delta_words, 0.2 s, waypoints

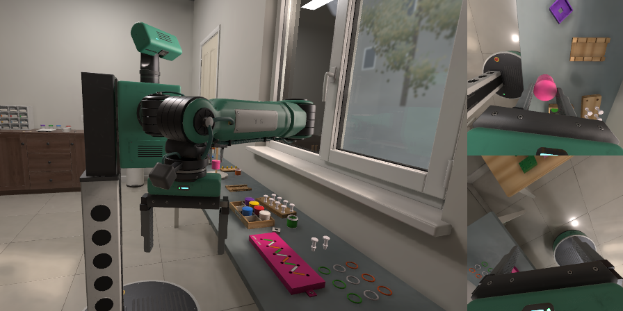R -68 233 401, 1 100 0, -100 1 -3, 110. L -79 295 1382, 1 100 0, 98 -1 18, 46. Base. Camera 494, 1 19 98, 100 -6 0

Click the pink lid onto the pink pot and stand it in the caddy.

R left 1 up 1 away 1 tipaway 0 L away 2 tipaway 0 close 12 B500464499
